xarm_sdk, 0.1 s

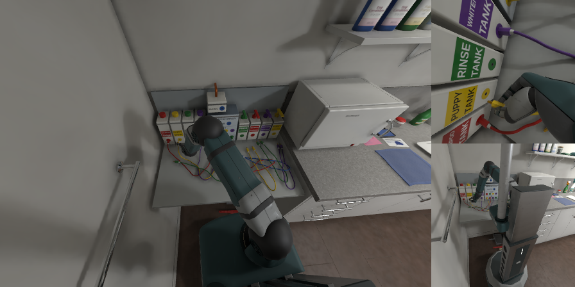R 687 301 910, 68 70 -20, 18 -43 -89, 2, tips 14 36 123, 16 60 125, 7 45 63. Base. Head -10 49. Camera 17 160 1661, 64 -11 -76, -17 -99 0
arm.set_servo_cartesian([687.4, 300.7, 910.0, -102.7, -24.8, -38.7])
arm.set_gripper_position(17)
arm.move_thumb(13.9, 35.5, 123.5)
arm.move_index(15.6, 59.8, 125.1)
arm.move_middle(6.9, 45.1, 63.1)
base.move(0.0, 0.0, 0.0)
head.move(-9.7, 49.3)

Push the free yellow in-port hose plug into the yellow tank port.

arm.set_servo_cartesian([695.0, 296.4, 900.8, -102.7, -24.1, -39.7])
arm.set_gripper_position(0)
arm.move_thumb(20.1, 62.7, 111.4)
arm.move_index(21.6, 31.8, 111.9)
arm.move_middle(6.9, 45.2, 63.1)
head.move(-9.8, 49.3)
